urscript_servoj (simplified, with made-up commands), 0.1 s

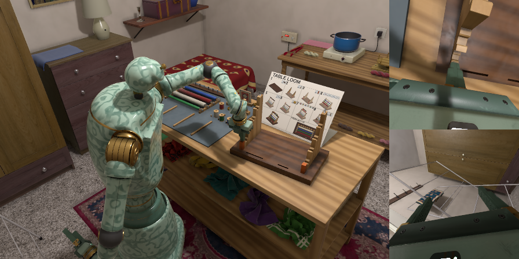R joints 4 35 -111 50 -79 104 -146, -231 -271 667, -80 45 40, -14 51 -85, 110. L joints 115 32 -114 100 115 -94 -26, 542 186 874, 13 19 -97, 85 -52 1, 0. Torso joints 229. Base. Camera 496 -1043 1767, -13 82 -56, 99 11 -7
right: servoj([0.0728, 0.6113, -1.9309, 0.8681, -1.3801, 1.8219, -2.5466])
right: rq_move(0)
left: servoj([2.0132, 0.5553, -1.9849, 1.7494, 2.0021, -1.6405, -0.4456])
left: rq_move(255)
set_torso([0.229])
set_base([0.000, 0.000, 0.0000])

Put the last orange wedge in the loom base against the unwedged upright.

right: servoj([0.0729, 0.6163, -1.9290, 0.8767, -1.3800, 1.8151, -2.5414])
left: servoj([2.0392, 0.5621, -1.9801, 1.7599, 2.0382, -1.6590, -0.4455])
left: rq_move(162)
set_torso([0.228])
set_base([0.000, 0.000, -0.0006])
